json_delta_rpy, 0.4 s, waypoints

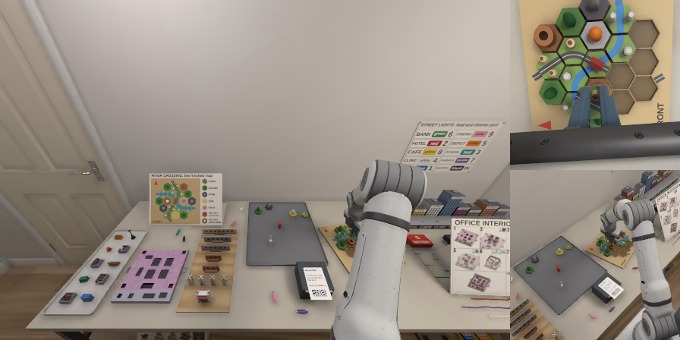R 580 -334 101, 8 -28 -96, -97 -26 -1, 11. Base. Camera 14 150 770, 87 0 -50, 0 -100 0

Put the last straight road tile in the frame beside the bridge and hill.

{"arm": {"position": {"x": -44.0, "y": -37.8, "z": -23.5}, "rotation": {"roll": 0.0, "pitch": 0.2, "yaw": -1.8}, "grip": 0.00}}
